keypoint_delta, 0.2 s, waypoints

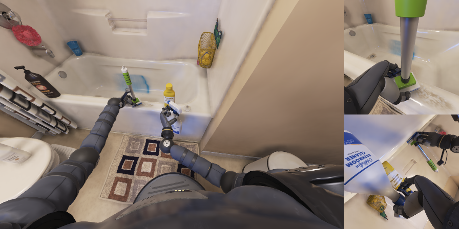R 12 540 422, 60 -11 79, -79 7 61, 45, tips 17 18 124, 25 76 125, 8 80 125, -10 43 56, -22 42 51. L -281 637 574, 45 84 31, 59 -1 -81, 48, tips 16 -14 124, 21 -78 125, 4 -77 126, -10 -77 121, -28 -89 109. Base. Head -10 54. Camera 1138, 0 81 59, 100 0 0

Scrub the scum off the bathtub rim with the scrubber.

R500499500488500509511498491t498525494i498487497m500486497r500500499l501499500 L524504493492500511510501486t503464490i500522495m500510498r499502500l500500500 B500500500
